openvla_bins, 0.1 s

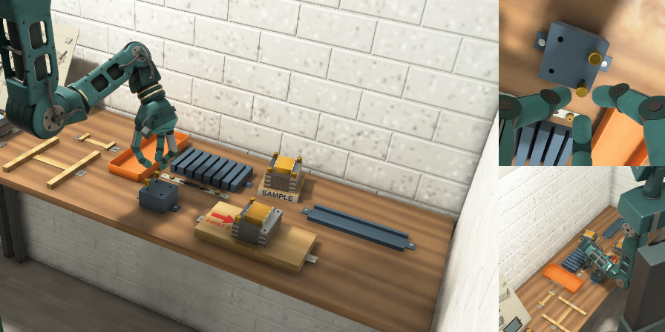R -220 -13 1314, -9 86 51, -82 -35 46, 23, tips 0 -20 153, 17 10 153, -17 10 153. Base. Camera 794, 9 -85 -52

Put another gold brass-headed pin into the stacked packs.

128 128 128 128 128 128 40 128 128 128 128 128 128 128 128 128 128 128 128
